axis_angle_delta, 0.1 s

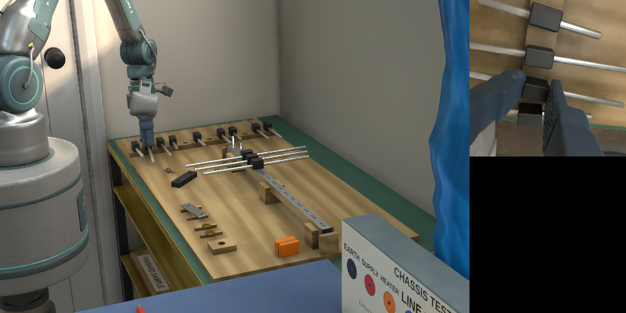R 358 283 49, 1 -8 -100, 1 -100 8, 26. Base. Camera 177 -1748 707, 19 92 -33, 97 -22 -5

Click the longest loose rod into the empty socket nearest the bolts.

position: 0.1 -0.2 2.0; rotation: -0.94 0.21 -0.26 0.1; gripper: 1.4
base: 0.0 0.0 0.0
